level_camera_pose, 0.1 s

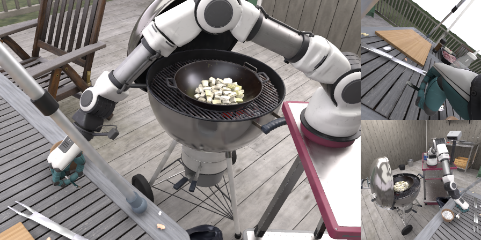R -265 730 666, -4 100 -4, -70 -5 -71, 0, tips 18 37 106, 19 52 107, 6 44 66, -10 41 59. Camera 1508, 3 60 80, 100 -5 0
R434683417496600496430495429000t500500500i500500500m500500500r500500500

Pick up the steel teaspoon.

R434681416496600496430495429000t500504499i500497499m500500503r500500502
